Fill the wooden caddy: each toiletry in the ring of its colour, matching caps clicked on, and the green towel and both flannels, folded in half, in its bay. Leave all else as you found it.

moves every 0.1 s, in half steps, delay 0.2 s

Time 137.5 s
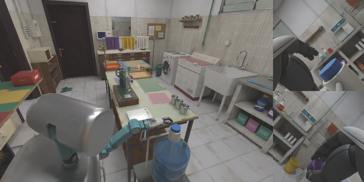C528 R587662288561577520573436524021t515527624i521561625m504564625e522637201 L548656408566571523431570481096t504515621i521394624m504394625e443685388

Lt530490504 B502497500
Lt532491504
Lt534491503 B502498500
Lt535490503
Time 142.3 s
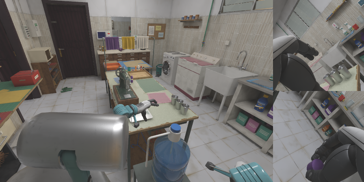C528 R589634319507600506575491565021t515527624i521561625m504564625e581616233 L520624411549576542442565450096t515512623i521394624m504394625e453669380

B509462576
B508464573
B507466569
B507468564
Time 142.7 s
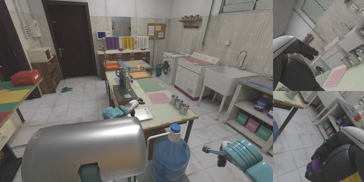C528 R590634341505600507558491581021t516527624i521561625m504564625e603616256 L500624413537576553456565438096t515512623i521394624m504394625e443669368

B506471558
B505475550
B504479542
B503483534
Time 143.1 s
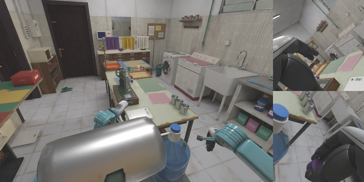C528 R587634359503600508540491591021t516527624i521561625m504564625e616616279 L484624412526576559469565430096t515512623i521394624m504394625e437669356

Rt500518495m500494498 B502488525
B501493514
B501497506
B501495504
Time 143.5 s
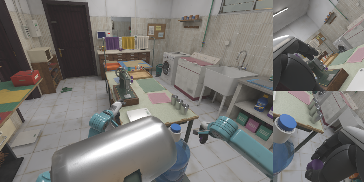C528 R583634369502600508530491595021t516527624i521561625m504564625e621616292 L475624410519576562477565427096t515512623i521394624m504394625e435669349

B502488507
B504479513
B507471520
B508464525
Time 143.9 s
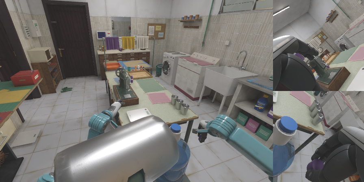C528 R584634370503600509527491596021t515527624i521561625m504564625e626616295 L475624409518576562479565427096t515512623i521394624m504394625e438669347

B510458529
B511452533
B513447537
B514442540
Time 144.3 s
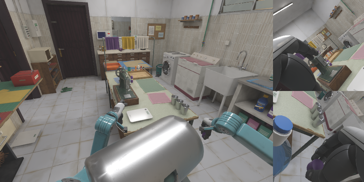C528 R592634377502600509520491598021t515527624i521561625m504564625e641616307 L481624407513576563485565425096t515512623i521394624m504394625e449669341

B515439542
B515436544
B516434546
B517433546
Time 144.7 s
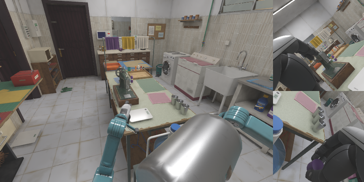C528 R602634387501600509509491599021t515527624i521561625m504564625e656616320 L488624404506576564493565424096t515512623i521394624m504394625e462669336

B517434546
B516435545
B515437544
B515440542
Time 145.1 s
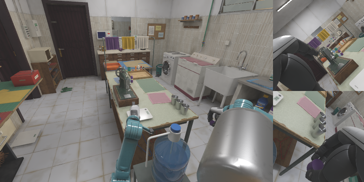C528 R614634401499600509495491599021t515527624i521561625m504564625e676616343 L498624402496576565504565424096t515512623i521394624m504394625e482669331

B514444539
L498502502498500500500 B512449535
B511454532
B509460528
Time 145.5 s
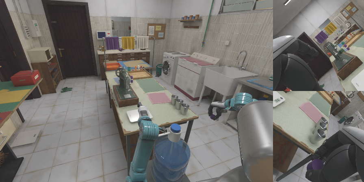C528 R622634416498600509482491598021t515527624i521561625m504564625e692616366 L508624401488576563514565425096t515512623i521394624m504394625e501669329

B507467523
B506474518
B504482513
B502490507
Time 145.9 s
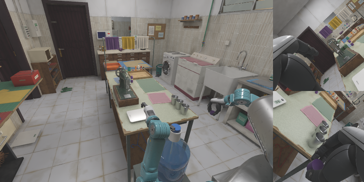C528 R627634426497600508473491596021t515527624i521561625m504564625e700616382 L514624402483577562521564426096t515512623i521394624m504394625e513669329

B500496502
B499494502
B498488504
B498480507
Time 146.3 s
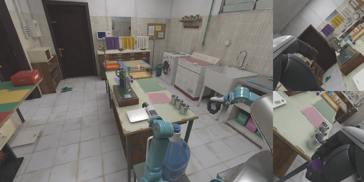C528 R628634429497600508470491595021t515527624i521561625m504564625e703616388 L516624401481577561523564427096t515512623i521394624m504394625e518669329

B497472510
B496465513
B495459515
B494454517
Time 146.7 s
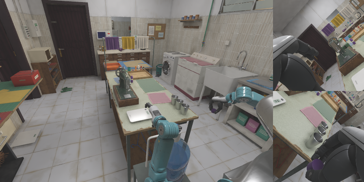C528 R634634431497600508468491594021t515527624i521561625m504564625e712616392 L522625401480577561525564427096t515512623i521394624m504394625e528669328

B494448519
B494444521
B494440523
B493437524
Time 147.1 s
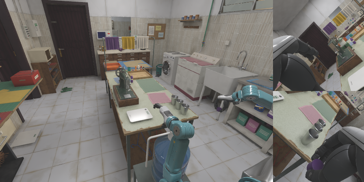C528 R645634435497600508464491593021t515527624i521561625m504564625e723616400 L535624400477577560528564428096t515512623i521394624m504394625e542669328

B492434524
B492432525
B493431526
B493431526
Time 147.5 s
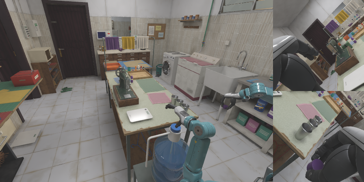C528 R662634443496600508457491590021t515527624i521561625m504564625e742616413 L555624400472577558533564431096t515512623i521394624m504394625e567669328

B493431525
B492432525
B492435524
B493438523
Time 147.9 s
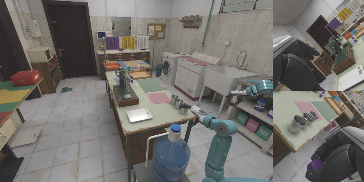C528 R679634453495600508450491586021t515527624i521561625m504564625e762616430 L576624402468577555539564434096t515512623i521394624m504394625e594669331

B494441522
B494445521
L500500500 B494450518
B495456516
